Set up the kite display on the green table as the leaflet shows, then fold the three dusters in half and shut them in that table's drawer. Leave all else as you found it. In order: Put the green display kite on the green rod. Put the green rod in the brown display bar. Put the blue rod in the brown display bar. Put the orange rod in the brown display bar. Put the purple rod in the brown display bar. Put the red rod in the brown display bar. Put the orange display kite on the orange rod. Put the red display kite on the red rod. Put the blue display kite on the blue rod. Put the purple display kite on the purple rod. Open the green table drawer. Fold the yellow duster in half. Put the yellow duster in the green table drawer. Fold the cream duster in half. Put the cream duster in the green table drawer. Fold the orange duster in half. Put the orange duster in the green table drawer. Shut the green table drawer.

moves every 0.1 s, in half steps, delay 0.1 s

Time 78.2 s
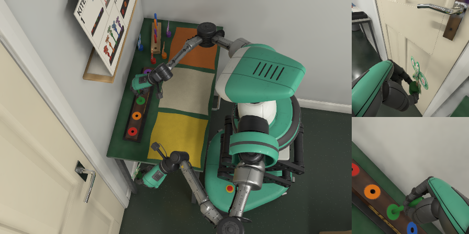C563 R448856463488599509401488497000t516539623i523549624m506557626r490543556l478542551e528827527 L455852360446579529548500588011t516471624i515435625m506455562r490457556l478458551e540812299

R503512501 Lt499489497i502513496
R500516500t502508497
R500516500t502509497i499499499m500491496
R500510500t502511496i499498499m500490495
R501508502
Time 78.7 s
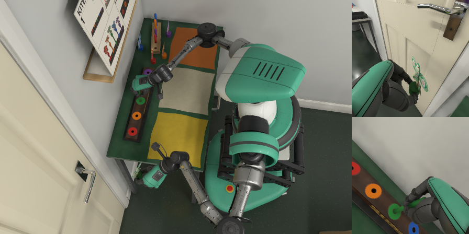C563 R448858463488599509401488497000t516538623i523549625m506557627r490543556l478542551e528828527 L455852360446579529548500588011t514471624i515435625m506455562r490457556l478458551e540812299

R501510502
R501512502t501510497
R501514502
R501514502
hold
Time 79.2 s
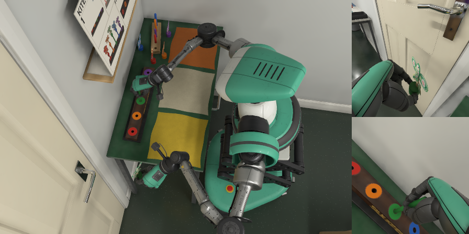C563 R448858463487599509401487497000t516538623i523548624m507557626r490543556l478542551e529829527 L455852360446579529548500588011t514471624i515435625m506455562r490457556l478458551e540812299

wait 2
R500500500500500500500
R500502500
R501502502
Rt501509497i500499499m499491496 Lt502488497
R501500502t501511496m499490496
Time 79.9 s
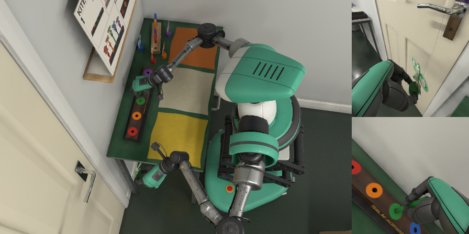C563 R448859463487599509401487497000t516538624i523548624m507557626r490543556l478542551e529829528 L455852360446579529548500588011t514471624i515435625m506455562r490457556l478458551e540812299

R500498500
R500496500
hold
R500494500
hold
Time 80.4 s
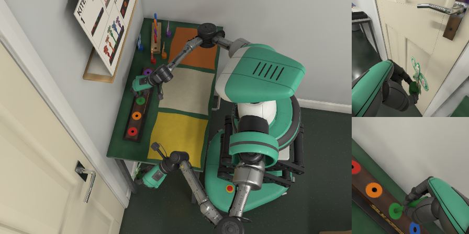C563 R448859463488599509401488497000t517539624i524549624m506557626r490543556l478542551e529829528 L455852360446579529548500588011t515471624i515435625m506455562r490457556l478458551e540812299

R500494500
hold
R500496500
hold
hold
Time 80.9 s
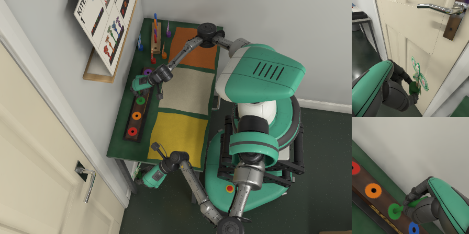C563 R448858463487599509401488497000t517539624i524549624m506557626r490543556l478542551e529828527 L455852360446579529548500588011t515471624i515435625m506455562r490457556l478458551e540812299

hold
R502500499t501514495i499496499m499488494
Rt502525489i497491496m499483491r500500501l501500501
R500502500t503532483i496487494m499479488
R500504500i496487494
Rt500525488i497491496m498481490r500500499l500500499
